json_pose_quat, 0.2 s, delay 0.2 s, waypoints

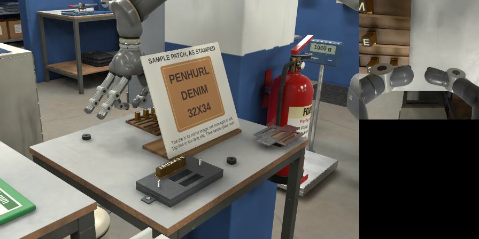R 693 -314 68, 3 1 -100, 60 80 2, 13, tips 0 -19 158, 30 125 157, 0 17 160, -30 124 157. Base. Camera 418 760 446, 11 -93 -35, -99 -12 1
{"arm": {"position": [0.693, -0.314, 0.068], "rotation": [0.010, 0.318, 0.948, 0.009], "gripper": 0.013, "thumb": [0.000, -0.019, 0.158], "index": [0.030, 0.125, 0.157], "middle": [0.000, 0.017, 0.160], "ring": [-0.030, 0.124, 0.157]}, "base": [0.000, 0.000, 0.000]}

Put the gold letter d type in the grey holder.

{"arm": {"position": [0.643, -0.401, 0.078], "rotation": [0.024, 0.307, 0.951, 0.018], "thumb": [0.000, -0.020, 0.158], "index": [0.030, 0.124, 0.157], "middle": [0.000, 0.017, 0.161]}, "base": [0.001, 0.000, -0.001]}
